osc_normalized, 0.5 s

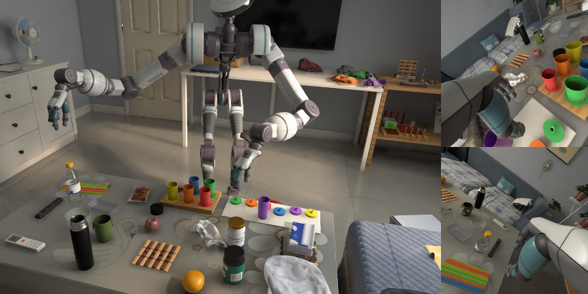R 520 -852 353, 7 -1 -100, 96 -25 7, 27, tips 21 25 153, 22 90 154, 9 54 93. L 765 36 161, 0 -1 -100, -79 61 -1, 67, tips 21 -14 153, 30 -102 154, 6 -102 155. Camera 2145 -167 967, -91 7 -41, 6 100 3

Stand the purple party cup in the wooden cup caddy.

[-0.001, 0.000, 0.000, 0.000, 0.000, 0.000, 0.55, 0.000, 0.000, 0.000, 0.000, 0.000, 0.000, 0.000, 0.000, 0.000, 0.320, 0.534, -0.033, -0.006, 0.004, 0.294, -0.14, 0.000, 0.000, 0.000, 0.000, 0.000, 0.000, 0.000, 0.000, 0.000]
